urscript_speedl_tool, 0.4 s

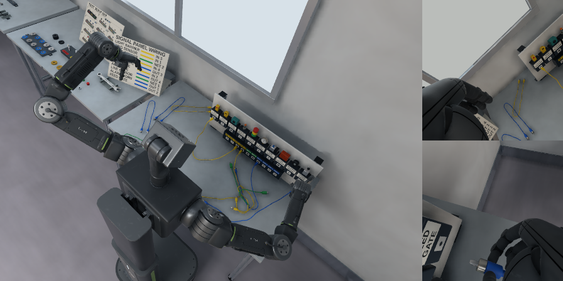R 578 1209 651, -10 61 78, 53 70 -48, 3, tips 13 28 91, 17 48 92, 5 38 53, -9 36 47, -19 35 43. L -246 803 934, 0 100 0, -66 0 -75, 81, tips 13 10 103, 18 -89 104, 3 -90 105, -11 -90 102, -24 -88 86. Base. Camera 1390, 10 79 60, 99 -13 0

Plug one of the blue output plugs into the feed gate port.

speedl(in_tool([0.055, 0.027, 0.075, 0.00, 0.02, 0.02]), a=5) # right
rq_move(255) # right
set_thumb([0.000, 0.000, 0.000]) # right
set_index([0.000, 0.000, 0.000]) # right
set_middle([0.000, 0.000, 0.000]) # right
set_ring([0.000, 0.000, 0.000]) # right
set_little([0.000, 0.000, 0.000]) # right
speedl(in_tool([-0.001, 0.000, 0.000, 0.00, 0.00, 0.00]), a=5) # left
rq_move(0) # left
set_thumb([0.000, 0.000, 0.000]) # left
set_index([0.000, 0.000, 0.000]) # left
set_middle([0.000, 0.000, 0.000]) # left
set_ring([0.000, 0.000, 0.000]) # left
set_little([0.000, 0.000, 0.000]) # left
set_base([0.000, 0.000, 0.000])
